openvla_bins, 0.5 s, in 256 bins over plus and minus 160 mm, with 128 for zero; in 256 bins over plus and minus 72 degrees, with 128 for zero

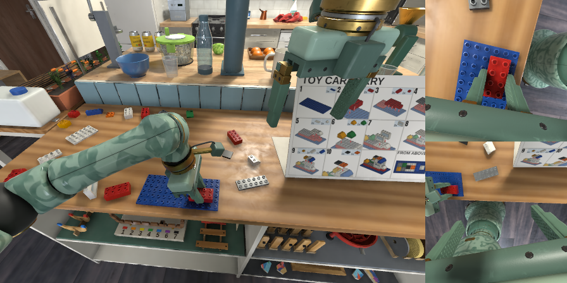R 157 -45 279, 0 74 67, 98 -12 14, 110. L -34 136 449, 27 72 63, -9 67 -73, 30. Base. Head -11 42. Camera 436, 0 -74 -67

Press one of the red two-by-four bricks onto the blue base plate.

128 128 128 128 128 128 255 130 129 128 128 128 129 1 128 128 128 128 128
